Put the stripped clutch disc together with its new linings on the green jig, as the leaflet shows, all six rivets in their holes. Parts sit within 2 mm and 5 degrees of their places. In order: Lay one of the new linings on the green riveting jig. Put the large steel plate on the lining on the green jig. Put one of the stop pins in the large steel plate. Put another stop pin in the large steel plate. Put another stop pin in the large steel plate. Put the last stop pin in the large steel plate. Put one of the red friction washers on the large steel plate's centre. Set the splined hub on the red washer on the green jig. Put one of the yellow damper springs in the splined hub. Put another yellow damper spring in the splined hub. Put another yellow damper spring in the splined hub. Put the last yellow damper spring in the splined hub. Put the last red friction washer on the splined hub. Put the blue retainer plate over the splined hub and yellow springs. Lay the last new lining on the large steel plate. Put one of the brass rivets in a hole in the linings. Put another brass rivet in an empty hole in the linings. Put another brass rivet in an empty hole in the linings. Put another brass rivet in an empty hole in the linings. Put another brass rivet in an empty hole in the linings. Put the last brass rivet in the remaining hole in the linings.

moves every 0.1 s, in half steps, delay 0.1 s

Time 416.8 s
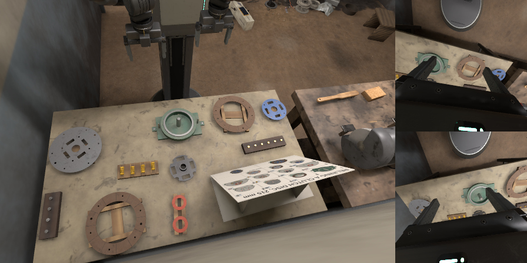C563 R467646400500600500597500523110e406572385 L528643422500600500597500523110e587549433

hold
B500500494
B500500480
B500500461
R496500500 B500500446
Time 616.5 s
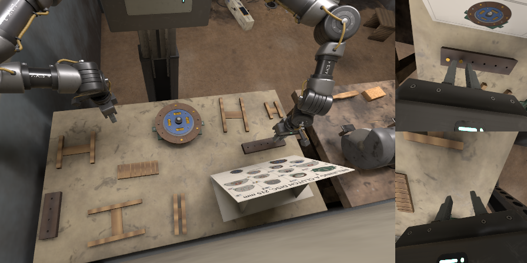C563 R428694360500600500445500584043e384597327 L612706348500600500402500481021e617595394

L500530502
L500524500
L500518500
L500512500
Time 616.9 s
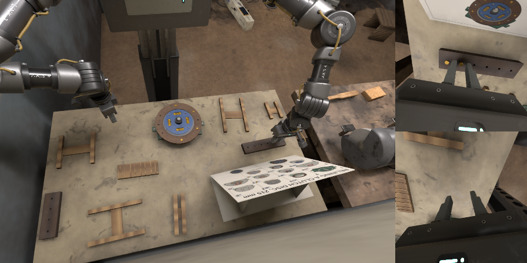C563 R428694360500600500445500584043e384597327 L612711348500600500402500481021e616598393

hold
hold
hold
L500500500500500500478
hold
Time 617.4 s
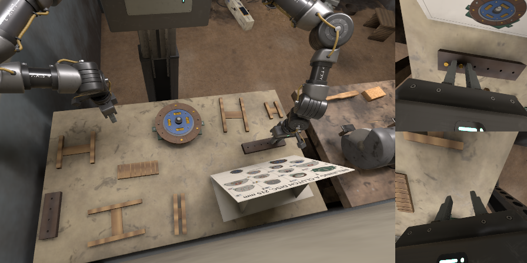C563 R428694360500600500445500584043e384597327 L612713348500600500402500481021e615600392

hold
hold
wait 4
L500492502
L500484502
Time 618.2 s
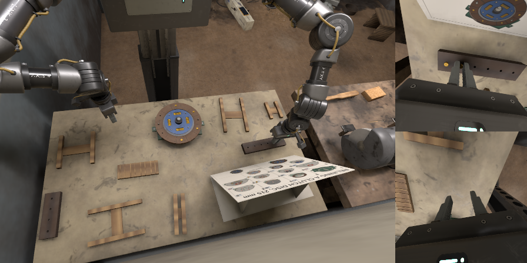C563 R428694360500600500445500584043e384597327 L613713348500600500402500481009e615600392

L500474500
L498464500
L496446500
L488430501e513446507
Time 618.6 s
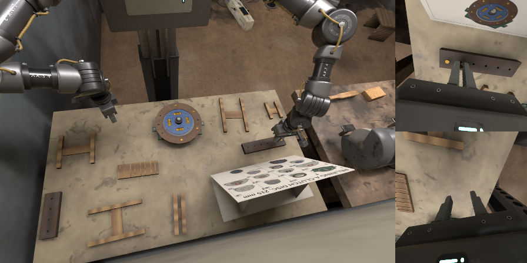C563 R428694360500600500445500584043e384597327 L612708348500600500402500481009e617596394

L454428501e508452501
L417438501e499462492
L391460502
L379476501
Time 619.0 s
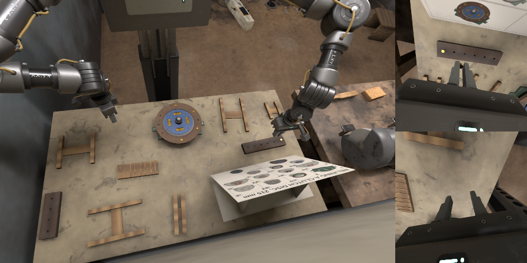C563 R428694361500600500445500584043e384597327 L604695348500600499402500481009e619587395

L377492503
L375498501
L377502503
L377500503e442510438
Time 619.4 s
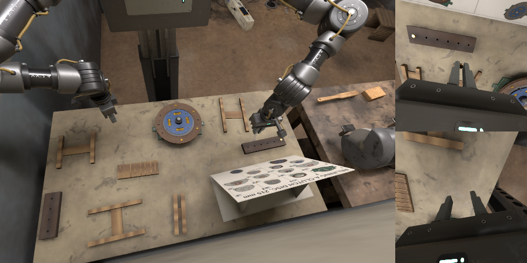C563 R428694360500600500445500584043e384597327 L579691349500600500402500481009e613588386

L375500501e435508435
L375500501e427508434
L377500503
L377500503
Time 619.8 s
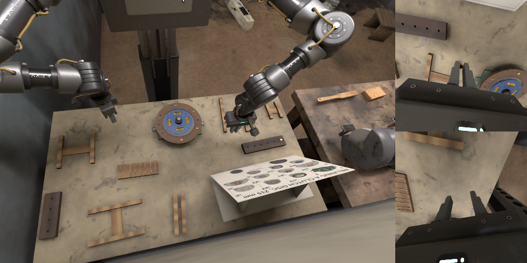C563 R428694360500600500445500584043e384597327 L554692349500600500402500481009e600590373

L377500503
L375500503
L377500503
L375498501
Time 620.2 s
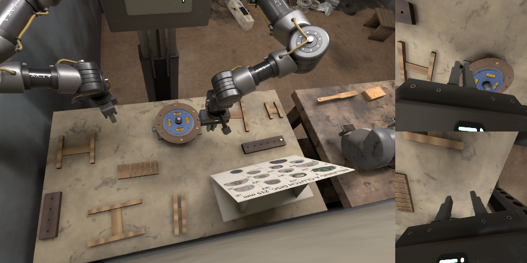C563 R428694360500600500445500584043e384597327 L529692350500600500402500481009e581593361

L377498503e383506463
L375500503
L377504501
L381512501
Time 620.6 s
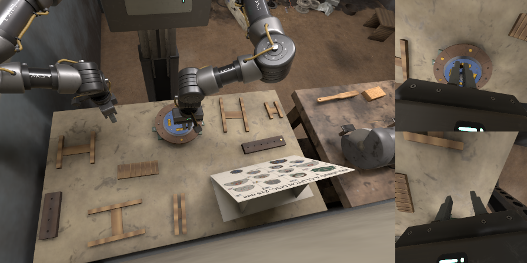C563 R428694360500600500445500584043e384597327 L504692350500600500402500481009e557596354

L401530502
L425548502
L458554502
L484546500
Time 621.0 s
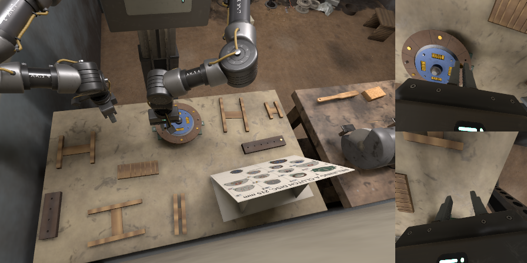C563 R428694360500600500445500584043e384597327 L483697350501600500402501481009e537602353

L500528500
hold
hold
hold
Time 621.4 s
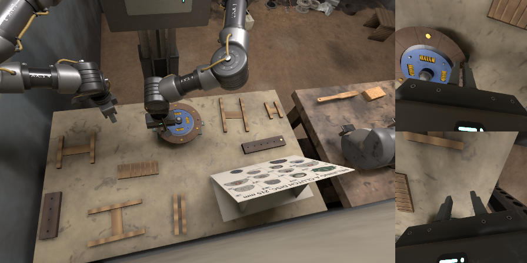C563 R428694360500600500445500584043e384597327 L481704350500600500402500481009e534606354

hold
L500502500
L500506500
L500510502
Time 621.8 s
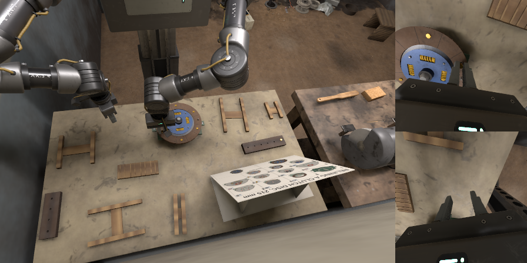C563 R428694360500600500445500584043e384597327 L481704350500600500402500481009e534606354

L500510502
L500510500
L500510500
L502510500
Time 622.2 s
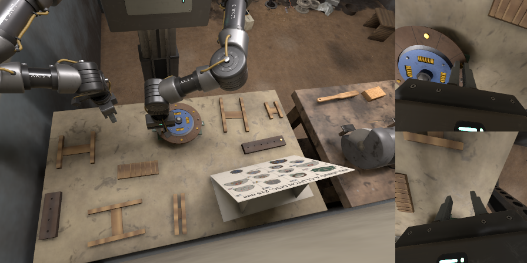C563 R428694360500600500445500584043e384597327 L481706350500600500402500481009e534608355

L502510500
hold
L500504500
hold
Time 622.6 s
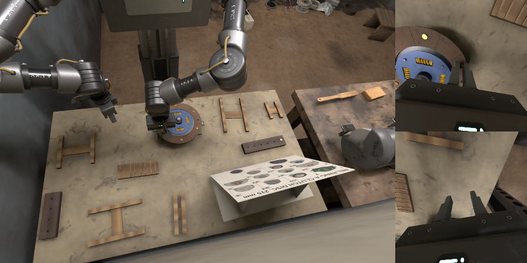C563 R428694360500600500445500584043e384597327 L481708350500600500402500481009e534609355

hold
hold
hold
L500500500500500500510
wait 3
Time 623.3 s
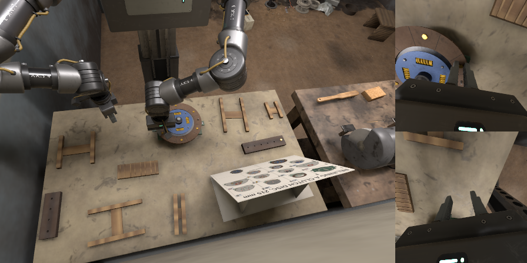C563 R428694360500600500445500584043e384597327 L481708350500600500402500481018e533609355

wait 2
L502486500
L504462500
L522444500
L554438500
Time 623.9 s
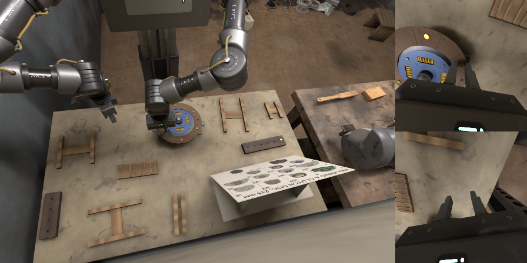C563 R428694360500600500445500584043e384597327 L481704350500600500402500481019e534607355

L591452500e591454492
L617474500
L629494502502500500503
L631502500
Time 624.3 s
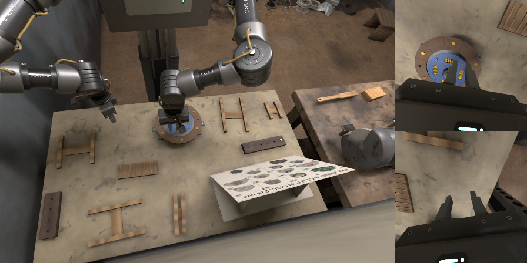C563 R428694360500600500445500584043e384597327 L497695350500600499402500481019e551599353

L629504502
L629504502
L629502500e612482546
L631502500e605480551
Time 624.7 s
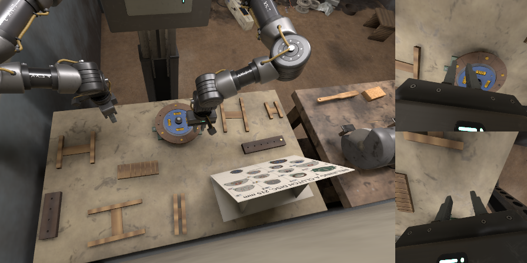C563 R428694360500600500445500584043e384597327 L523695350500600500402500481022e576597359

L631502500e601480557
L629504502e596484563
L629502500e588484566
L631502500e579484567
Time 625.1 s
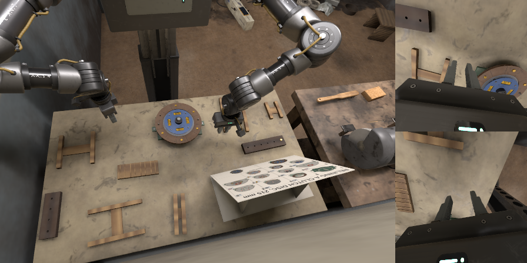C563 R428694360500600500445500584043e384597327 L549696350500600500402500481022e596593371

L629502502e569486566
L629504502e561488565
L629502500e554488562
L629502500e544488555
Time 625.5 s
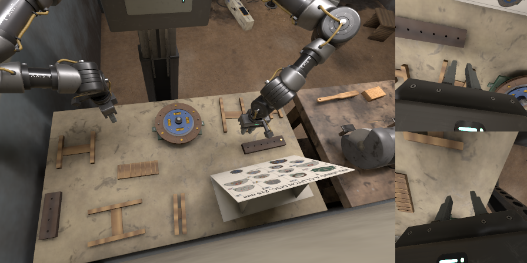C563 R428694360500600500445500584043e384597327 L576697350500600500402500481022e611590384

L629504500e537492550
L627508499e529502545
L621516501e522518539
L608526502
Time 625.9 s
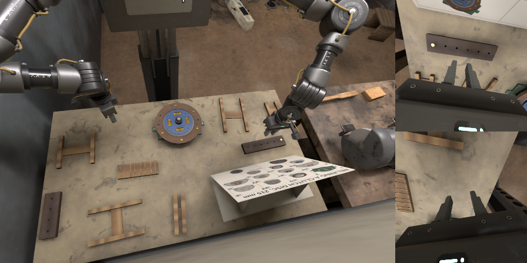C563 R428694360500600500445500584043e384597327 L602697350500600500402500481022e619589395

L582534501
L550538499
L524532499
hold
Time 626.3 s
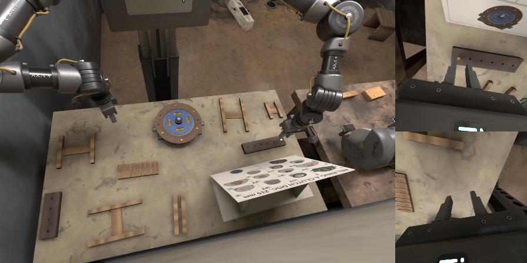C563 R428694360500600500445500584043e384597327 L620704351500600501402500481022e620594397

L500502500
hold
hold
L498512500
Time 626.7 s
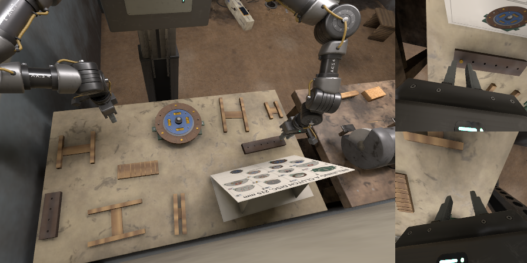C563 R428694360500600500445500584043e384597327 L621706350500600500402500481022e619596397

L498524502
L498530502
L500524500
L500518500
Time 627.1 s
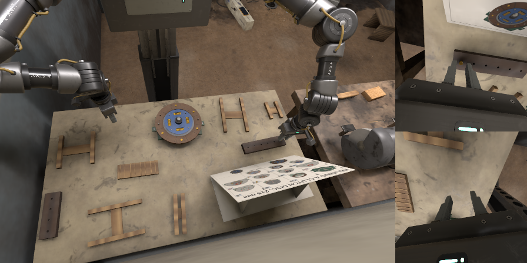C563 R428694360500600500445500584043e384597327 L621710351500600500402500481022e618598396

L500512500
hold
L500500500
hold
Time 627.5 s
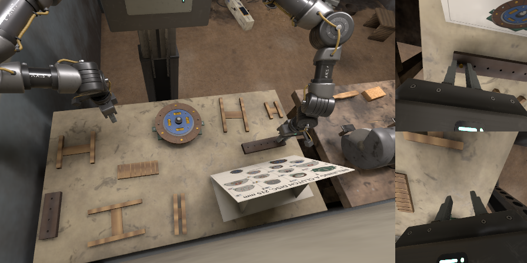C563 R428694360500600500445500584043e384597327 L621713351500600500402500481022e617600395

L500500500498500500478
L500500500
L500500500500500500500
hold
hold
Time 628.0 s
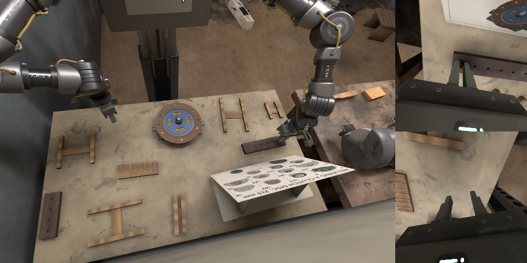C563 R428694360500600500445500584043e384597327 L621713351500600500402500481009e618600396

hold
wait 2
L500494502
L500486502
L500474500
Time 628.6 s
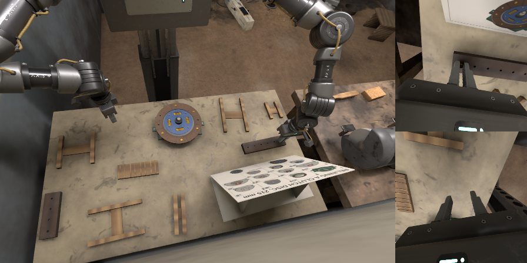C563 R428694360500600500445500584043e384597327 L621712351500600500402500481009e617600396

L500462500
L496444502
L486428502
L453428507
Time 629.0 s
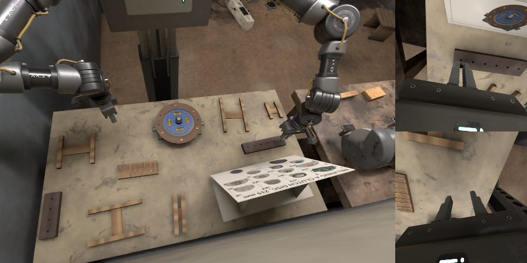C563 R428694360500600500445500584043e384597327 L620705351500600500402500481009e620595398

L418438513
L391458519e499472492
L381478520
L373494519
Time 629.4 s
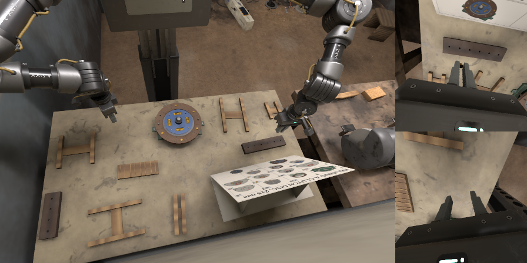C563 R428694361500600500445500584043e384597327 L606692353500600499402500481009e622587400

L373498519
L375500519
L377500521
L375500521e449512434
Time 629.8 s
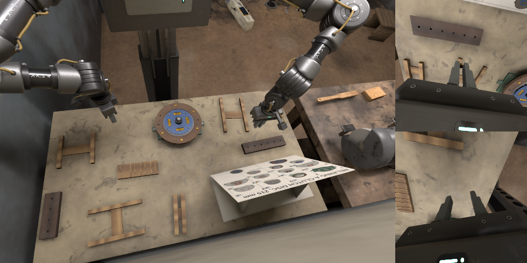C563 R428694360500600500445500584043e384597327 L581691357500600500402500481009e617589392

L375500519
L375500519
L375500519
L377500519
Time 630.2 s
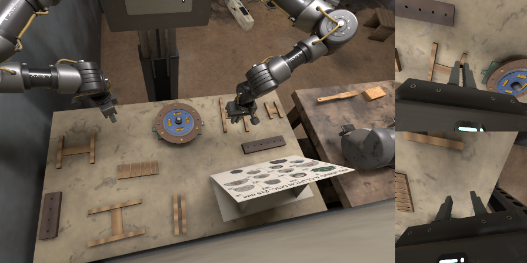C563 R428694360500600500445500584043e384597327 L556691361500600500402500481009e605592379

L375500521e397518427
L375500521e387514430
L375500519
L377500519e373510446
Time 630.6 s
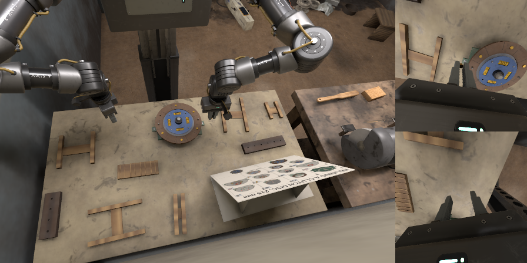C563 R428694360500600500445500584043e384597327 L531691365500600500402500481009e585596364

L375500519e363490449
L377498519
L377500519
L377504521
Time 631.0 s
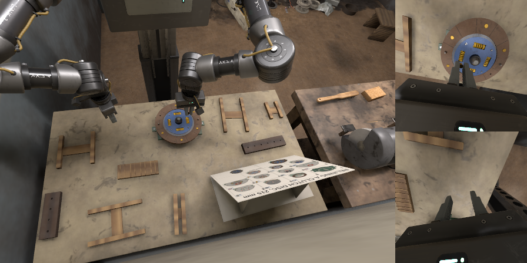C563 R428694360500600500445500584043e384597327 L505691368500600500402500481009e558596354

L381510520
L400530515
L424548512
L457556507
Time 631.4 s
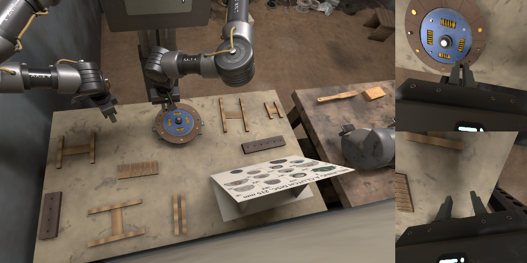C563 R428694360500600500445500584043e384597327 L482694372501600500402501481009e534601353

L484548502
L500528500
L502510500
hold
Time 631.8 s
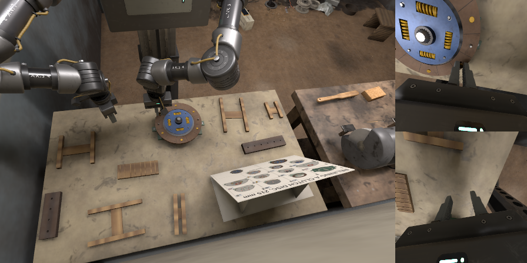C563 R428694360500600500445500584043e384597327 L476703373500600500402500481009e528609356

hold
hold
hold
hold
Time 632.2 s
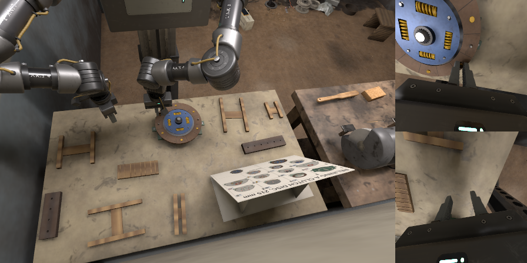C563 R428694360500600500445500584043e384597327 L476704373500600500402500481009e528609356

L502498502
hold
hold
hold
L500502500
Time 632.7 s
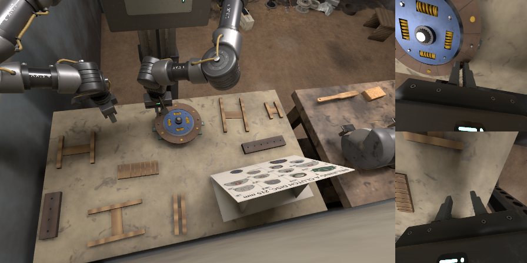C563 R428694360500600500445500584043e384597327 L476703373500600500402500481009e528609356

L500506500
L500510500
L500510500
L500510500
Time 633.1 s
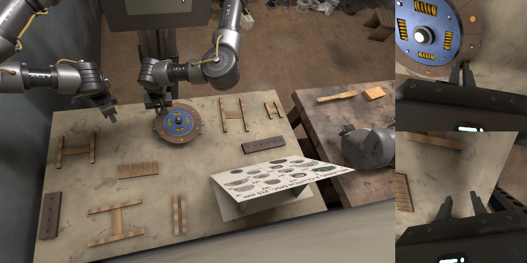C563 R428694360500600500445500584043e384597327 L476705373500600500402500481009e528609356

L502510500
L502510500
L500508500
L500506500
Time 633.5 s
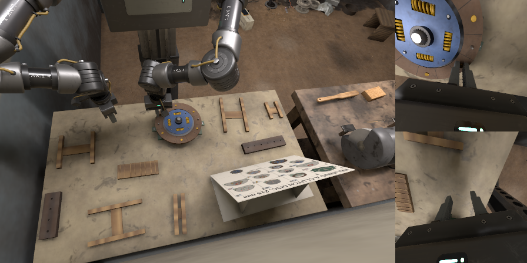C563 R428694360500600500445500584043e384597327 L476707373500600500402500481009e528611356

L500504502
hold
hold
hold
L500500500500500500510
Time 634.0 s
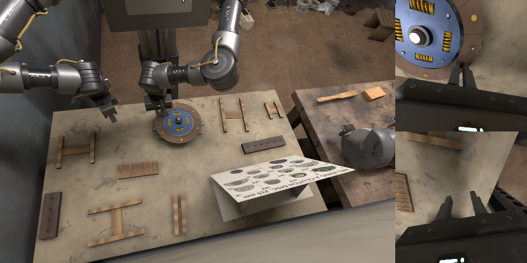C563 R428694360500600500445500584043e384597327 L476708373500600500402500481009e528612357

hold
hold
hold
L502486500
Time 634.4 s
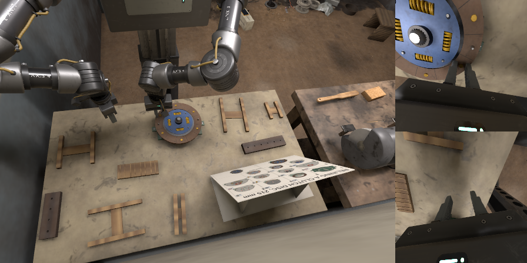C563 R428694360500600500445500584043e384597327 L476708373500600500402500481019e528612357

L506462499
L519438494500500500514
L537420490e537430478
L558418484500500500524e551412477
